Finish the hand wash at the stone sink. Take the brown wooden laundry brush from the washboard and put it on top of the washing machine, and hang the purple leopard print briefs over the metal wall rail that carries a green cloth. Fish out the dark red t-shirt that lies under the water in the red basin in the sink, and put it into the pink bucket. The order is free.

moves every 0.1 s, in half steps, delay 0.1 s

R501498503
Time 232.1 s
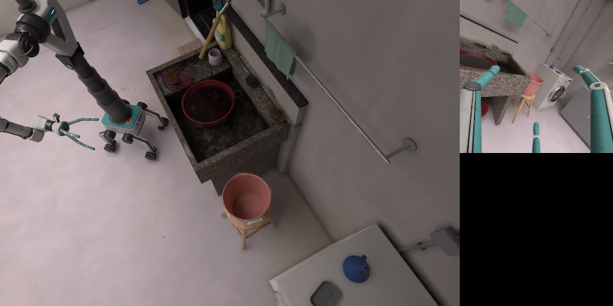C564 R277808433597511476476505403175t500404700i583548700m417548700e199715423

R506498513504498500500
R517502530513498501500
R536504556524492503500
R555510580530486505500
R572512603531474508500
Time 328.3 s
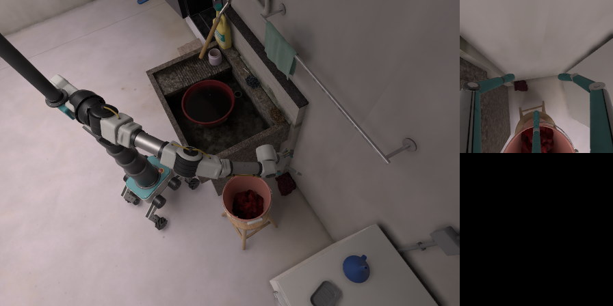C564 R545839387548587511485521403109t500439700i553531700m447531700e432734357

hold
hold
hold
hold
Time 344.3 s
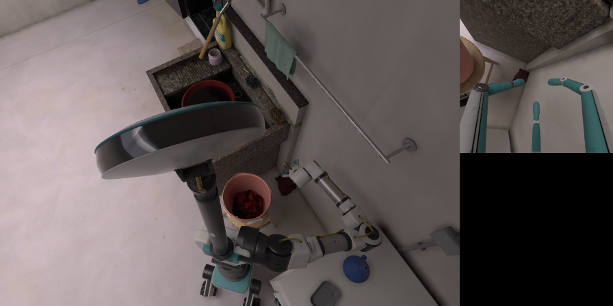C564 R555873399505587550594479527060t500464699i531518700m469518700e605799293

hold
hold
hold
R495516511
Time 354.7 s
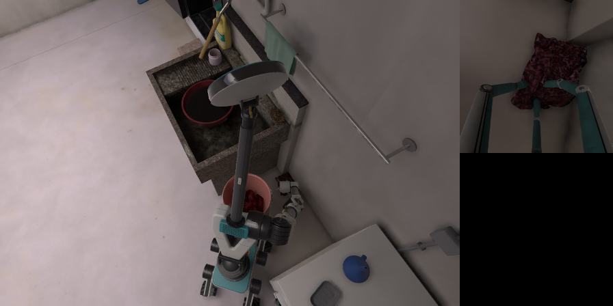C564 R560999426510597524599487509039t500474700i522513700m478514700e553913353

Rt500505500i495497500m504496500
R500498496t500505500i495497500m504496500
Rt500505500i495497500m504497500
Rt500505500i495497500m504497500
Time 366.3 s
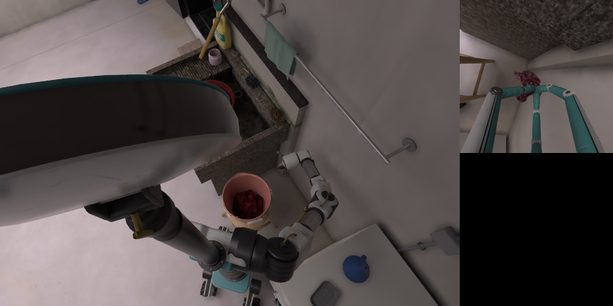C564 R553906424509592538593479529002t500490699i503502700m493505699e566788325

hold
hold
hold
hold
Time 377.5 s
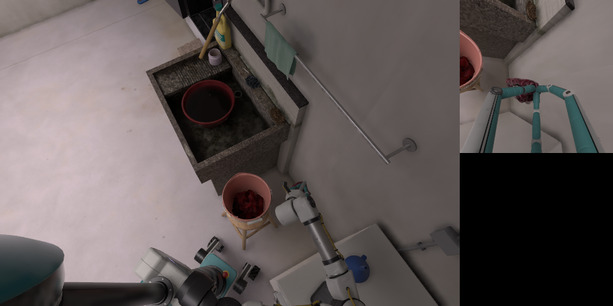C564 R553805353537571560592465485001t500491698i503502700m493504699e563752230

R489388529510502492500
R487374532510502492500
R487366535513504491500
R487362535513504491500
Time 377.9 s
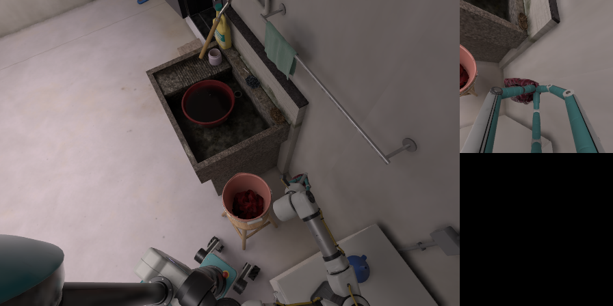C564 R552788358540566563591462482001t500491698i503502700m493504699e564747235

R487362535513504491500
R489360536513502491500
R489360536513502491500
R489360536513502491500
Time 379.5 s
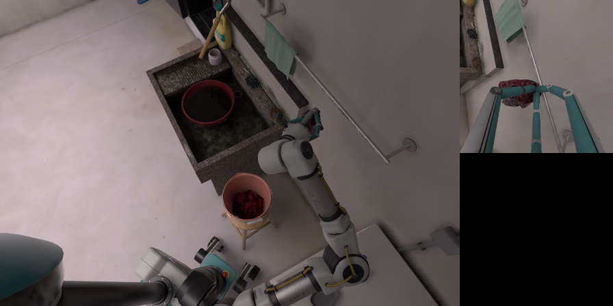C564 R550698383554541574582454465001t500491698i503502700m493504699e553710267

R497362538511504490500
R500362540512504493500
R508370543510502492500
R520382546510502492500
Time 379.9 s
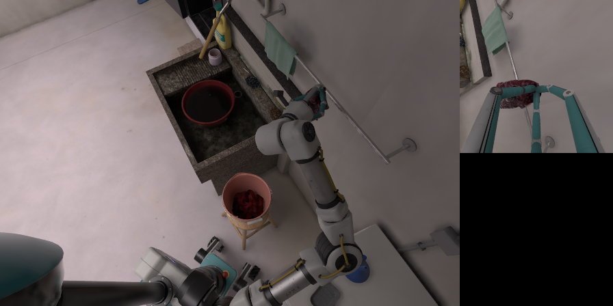C564 R550675390557535575579453461001t500491698i503503700m493504699e546698274

R538406548510502492500
R554432546509502494500
R565458546
R574476545505500496500
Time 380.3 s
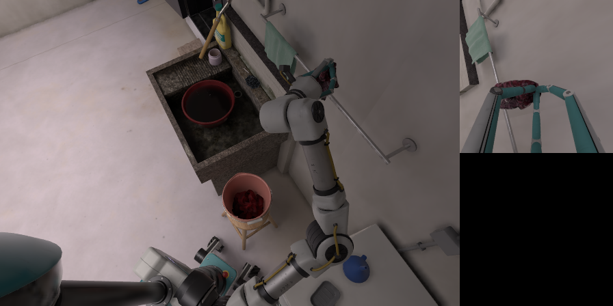C564 R557660398559530575577452459001t500491698i503503700m493504699e540692278

R578490545505500496500
R579498543
R580504542504500498500
R577510540504500498500
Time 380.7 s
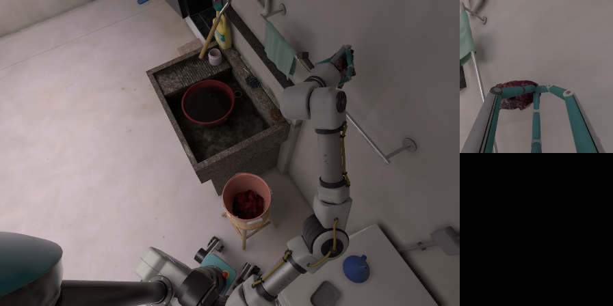C564 R570658405559528576577452458001t500491698i503503700m493504699e538693281

R566528535
R551548528
R530566517
R513578506500500500500
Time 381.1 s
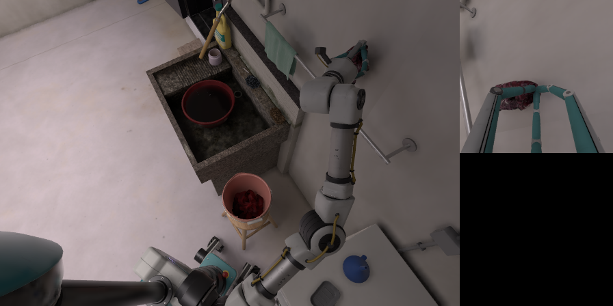C564 R581664411559526576576452457001t500491698i503503700m493504699e539697282

R498584499e537560490
R492586497497500501500
R492586497
R494586498496500502500
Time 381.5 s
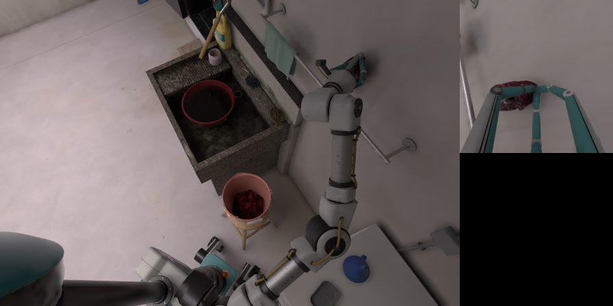C564 R583678412559527576577452457001t500491698i503503700m493504699e545706280

R494584498
R494582498
R494570498499498502500
R494554498
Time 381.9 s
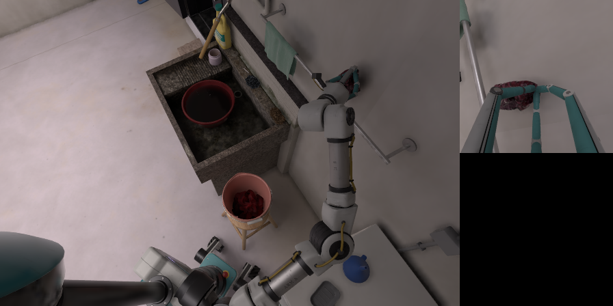C564 R582692412559528575577452458001t500491698i503503700m493504699e549713278

R495532497
hold
hold
hold
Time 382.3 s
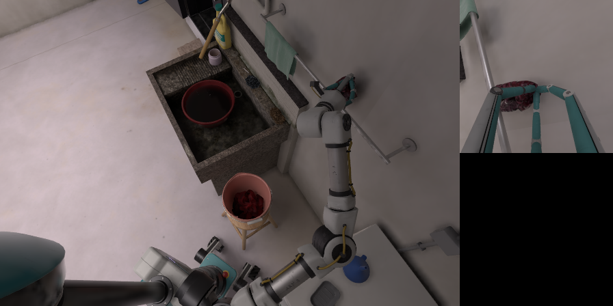C564 R582698411558529576578452459000t500492698i502503700m494504699e550716276

hold
hold
hold
hold
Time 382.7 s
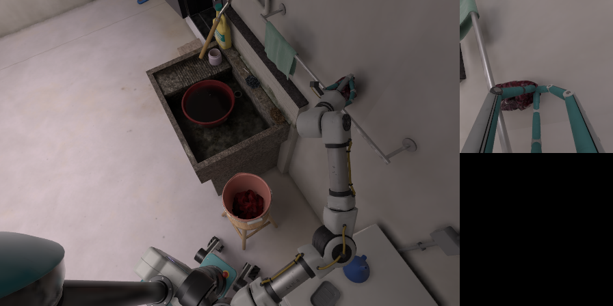C564 R582698411558529576578452459000t500492698i502503700m494504699e550716276

hold
hold
hold
hold
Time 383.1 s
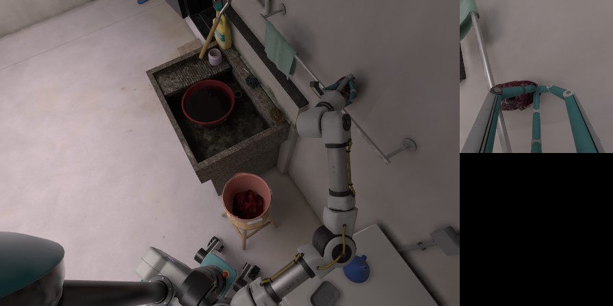C564 R582698411558529576578452459000t500492698i502503700m494504699e550716276

hold
hold
hold
hold
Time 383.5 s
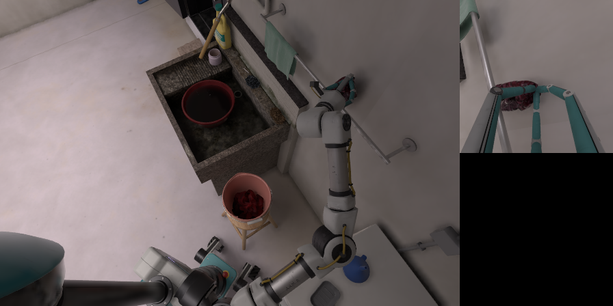C564 R582698411558529576578452459000t500492698i502503700m494504699e550716276

hold
hold
hold
hold
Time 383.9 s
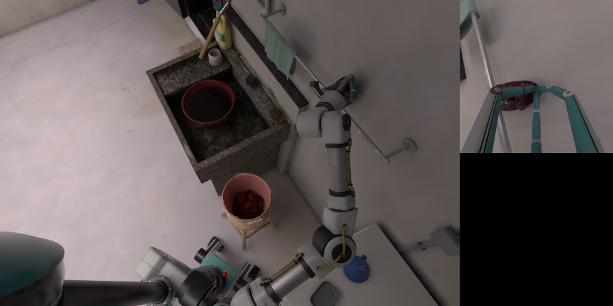C564 R582698411558529576578452459000t500492698i502503700m494504699e550716276

hold
hold
hold
hold
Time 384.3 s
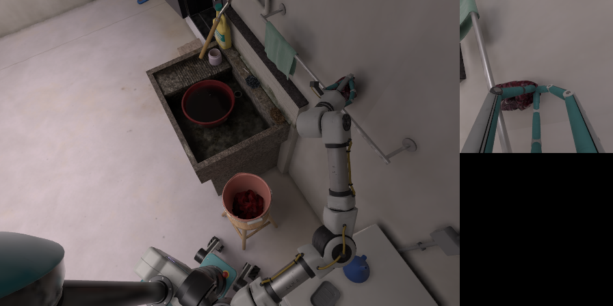C564 R582698411558529576578452459000t500492698i502503700m494504699e550716276

hold
hold
hold
hold
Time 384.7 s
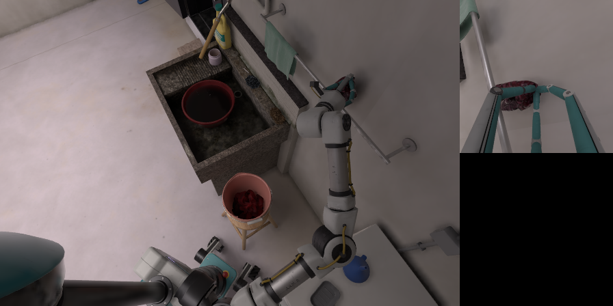C564 R582698411558529576578452459000t500492698i502503700m494504699e550716276

hold
hold
R494498498
R485498493
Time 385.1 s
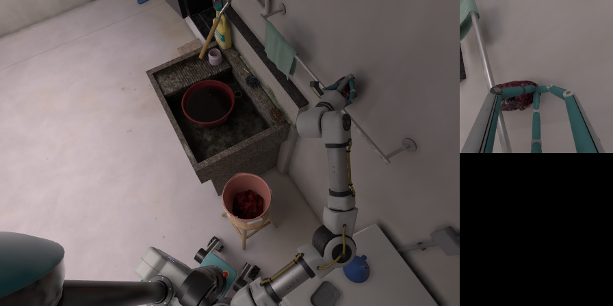C564 R582698411558529576578452459000t500492698i502503700m494504699e550716276

R475500487497502501500
R462500481
R454500475
R450502475
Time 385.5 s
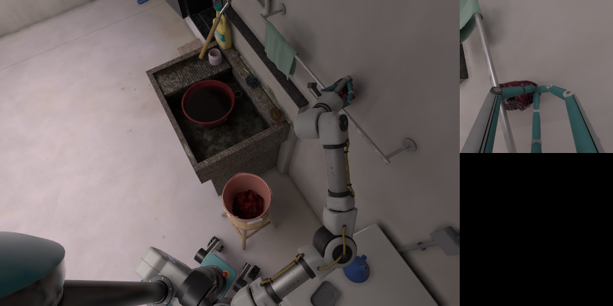C564 R579698410559530575577452459000t500492698i502503700m494504699e550715275

R451502473499500502500
R451504473
R448504474
R448506474497498501500
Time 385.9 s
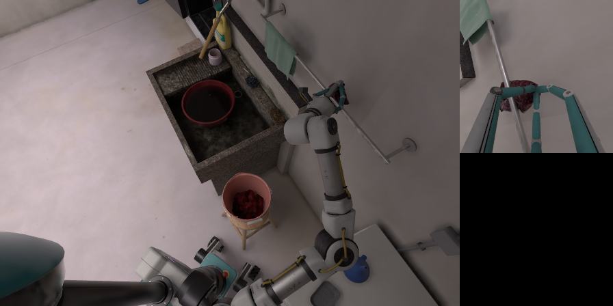C564 R571699405559531575578452459000t500492698i502503700m494504699e552716273

R451510473
R452514474499496502500
R454520475
R456526479500496500500
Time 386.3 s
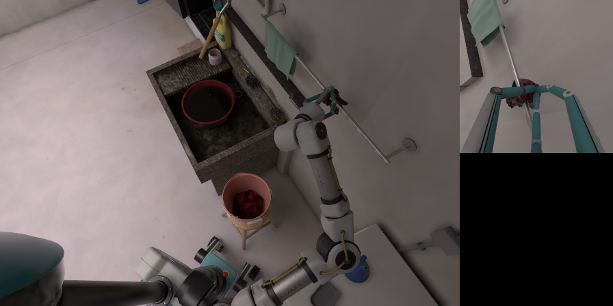C564 R564701401557531576578452460000t500492698i502503700m494504699e553717271

R460532481
R463536484500496500500
R468540484e511530486
R474544486500496500500e512534484
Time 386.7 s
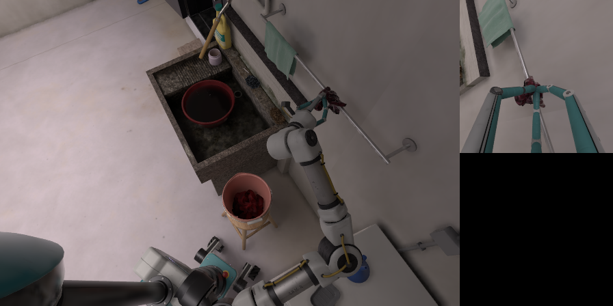C564 R558707398556531577579453462000t500492698i502503700m494504699e554720269

R479548489e511534486
R485548493501496498500e512536481
R489550495501496498500
R497552498505496496500
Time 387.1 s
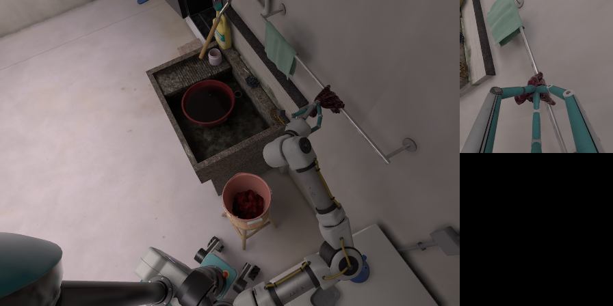C564 R555715397555531578580452463000t500492698i502503700m494504699e556725267

R502552501506496494500
R507552504509496494500
R513550506510496492500
R518548509512496493500
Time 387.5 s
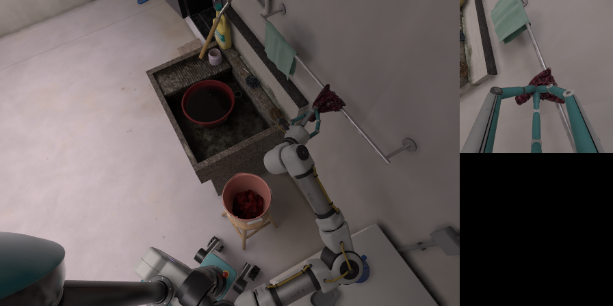C564 R556723397554526580579451463000t500492698i502503700m494504699e558731264

R521546511512496493500
R527542513512496493500
R529536514512498493500
R529528514509498494500
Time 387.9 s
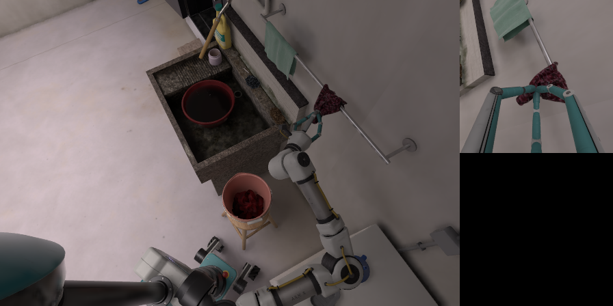C564 R560731399553519583578451462000t500492698i502503700m494504699e559738260

R523520512508498495500
R513512509
hold
hold
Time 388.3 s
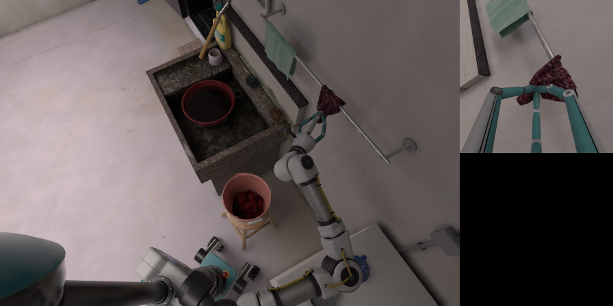C564 R564734401552515584577451460000t500492698i502503700m494504699e559740259

hold
hold
hold
hold
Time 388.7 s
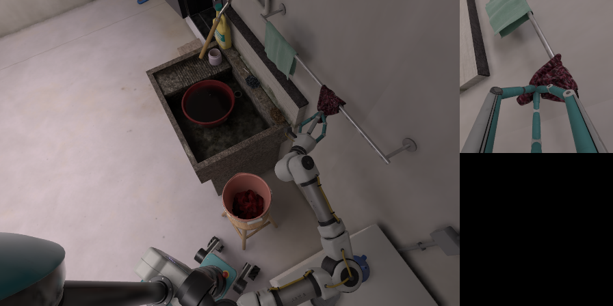C564 R564734401552515584577451460000t500492698i502503700m494504699e559740259

hold
hold
hold
hold
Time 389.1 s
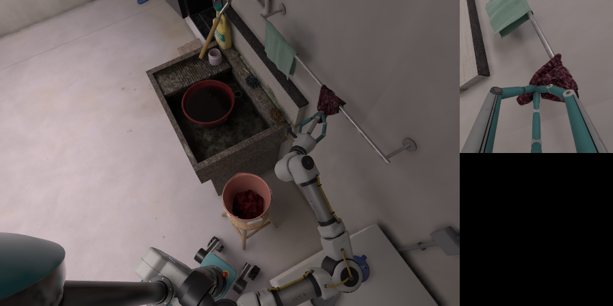C564 R564734401552515584577451460000t500492698i502503700m494504699e559740259

hold
hold
hold
hold
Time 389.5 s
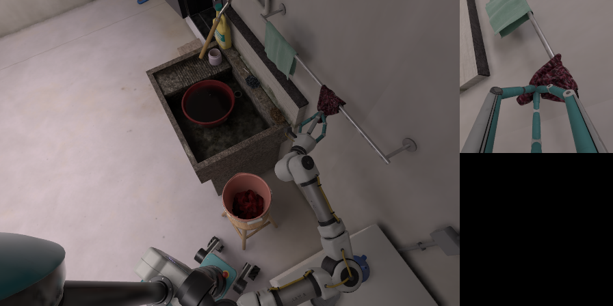C564 R564734401552515584577451460000t500492698i502503700m494504699e559740259

Rt500537481i453472465m546474468
Rt500523489i469481479m531482481
Rt500499498i499498494m504498495
Rt500483501i519509499m485508500
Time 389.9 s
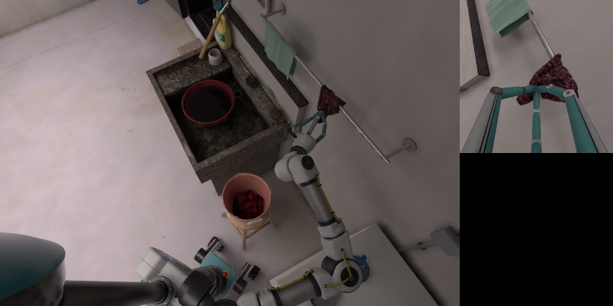C564 R564734402552515584577451460001t500491697i503503699m493504699e559740259

Rt500481503i522511501m482510501
Rt500485503i519511503
Rt500496501i506504501m495503501
Rt500501500
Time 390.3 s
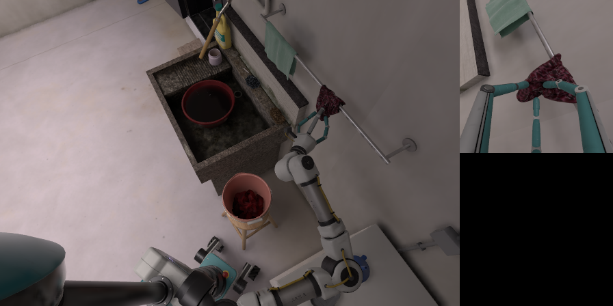C564 R564734402552515584577451460043t500472700i524514699m476514699e559740259

Ri499499500
hold
Rm501500500
hold
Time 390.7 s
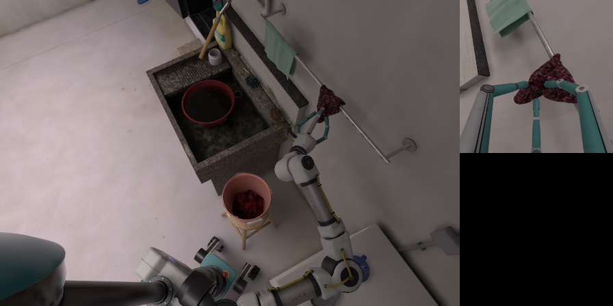C564 R564734402552515584577451460041t500473700i523513699m477513699e559740259

hold
hold
hold
R495496497
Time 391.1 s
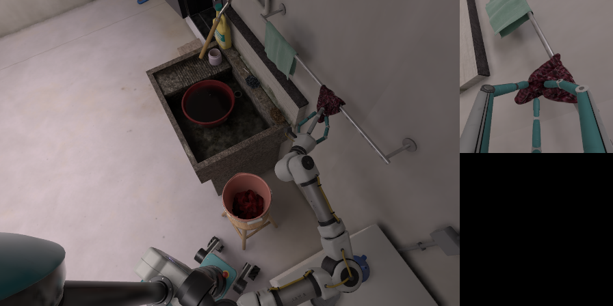C564 R564734401552515584577451460040t500474700i523513699m477513699e559740259

R493496496
R493494493
R491494492
hold
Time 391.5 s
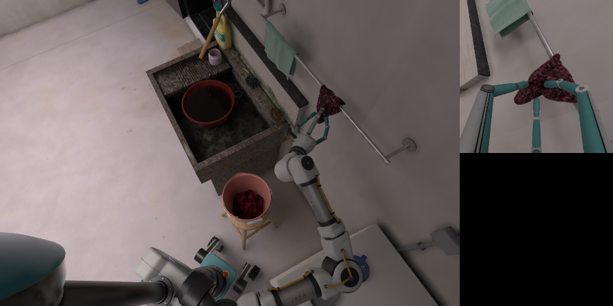C564 R564734401552515584577451460040t500474700i523513699m477513699e560740259

hold
hold
hold
hold
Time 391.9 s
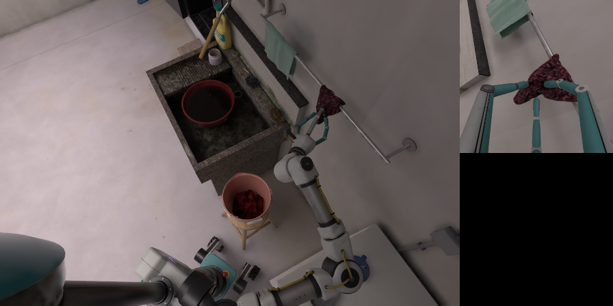C564 R563734400552515584577451460040t500474700i523513699m477513699e560740259

hold
hold
hold
hold
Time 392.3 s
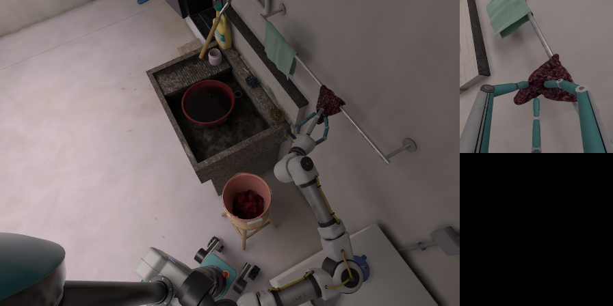C564 R563734400552515584577451460040t500474700i523513699m477513699e560740259

hold
hold
hold
hold
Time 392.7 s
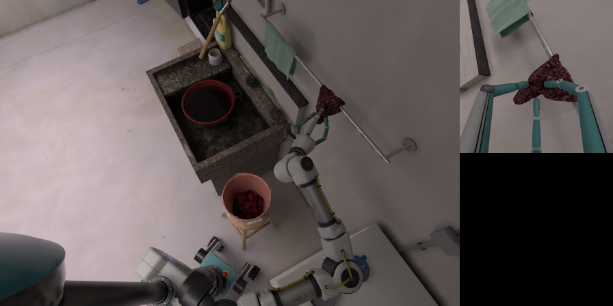C564 R563734400552515584577451460040t500474700i523513699m477513699e560740259

hold
hold
R490496486
R481494474
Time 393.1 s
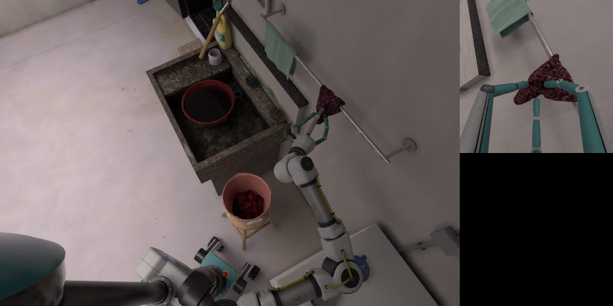C564 R563734400552515584577451460040t500474700i523513699m477513699e560740258

R473492461
R469490456
R468490453
R465488451
